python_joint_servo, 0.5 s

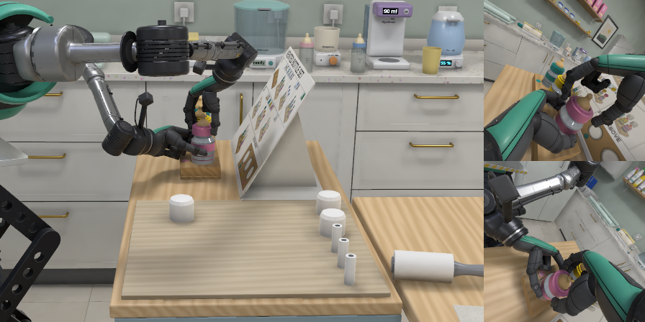R joints 105 55 -109 90 132 -67 -75, 476 -192 117, 1 0 -100, -12 99 0, 57, tips 15 11 124, 23 83 125, 6 83 125, -10 41 66, -21 39 59. L joints 82 -17 -118 81 -164 100 17, 471 -190 65, 80 -48 -36, -52 -86 -1, 49, tips 15 -15 124, 24 -80 125, 6 -80 125, -10 -43 55, -22 -42 50. Torso joints 313. Base. Camera -542 -1703 642, 57 76 -32, 80 -59 2
right.servo_j([1.829, 0.967, -1.901, 1.573, 2.307, -1.162, -1.302])
right.gripper.move(0.057)
right.move_thumb(0.015, 0.011, 0.124)
right.move_index(0.023, 0.083, 0.125)
right.move_middle(0.006, 0.083, 0.125)
right.move_ring(-0.010, 0.041, 0.066)
right.move_little(-0.021, 0.039, 0.059)
left.servo_j([1.427, -0.296, -2.056, 1.409, -2.862, 1.747, 0.300])
left.gripper.move(0.049)
left.move_thumb(0.015, -0.015, 0.124)
left.move_index(0.024, -0.080, 0.125)
left.move_middle(0.006, -0.080, 0.125)
left.move_ring(-0.010, -0.043, 0.055)
left.move_little(-0.022, -0.042, 0.050)
torso.move(0.313)
base.move(0.000, 0.000, 0.000)

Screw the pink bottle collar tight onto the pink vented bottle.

right.servo_j([1.746, 0.594, -1.844, 1.169, 2.260, -1.801, -2.198])
right.move_thumb(0.015, 0.010, 0.124)
right.move_index(0.024, 0.083, 0.125)
right.move_middle(0.006, 0.084, 0.125)
left.servo_j([1.425, -0.297, -2.058, 1.408, -2.863, 1.746, 0.301])
left.gripper.move(0.035)
left.move_thumb(0.017, -0.037, 0.120)
left.move_index(0.023, -0.069, 0.124)
left.move_middle(0.006, -0.069, 0.123)
left.move_little(-0.021, -0.042, 0.051)
